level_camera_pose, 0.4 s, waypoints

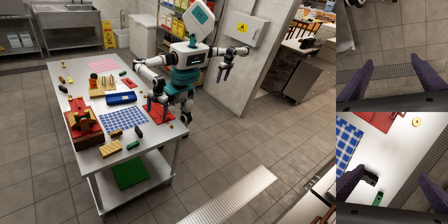R 3 816 964, 0 100 0, 83 0 -55, 116. L 535 742 1385, 0 100 0, 83 0 55, 80. Base. Camera 1005, 6 63 77, 99 -10 0
R501704491500600500583500445116 L634686596500600500583500555080 B500500500

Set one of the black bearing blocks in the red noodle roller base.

R471731485500600500554500416116
